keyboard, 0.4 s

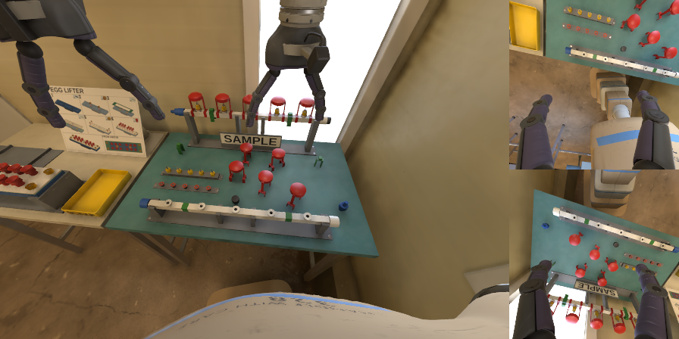R 63 191 309, 0 100 0, -99 0 -15, 126, tips 0 -74 146, 0 74 147. L -231 145 239, 0 100 0, 99 0 15, 126, tips 0 75 146, 0 -74 147. Base. Camera 589, 0 75 66, 100 0 0

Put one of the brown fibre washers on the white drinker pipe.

R> d1 L> d1 B -4 15 -4.6
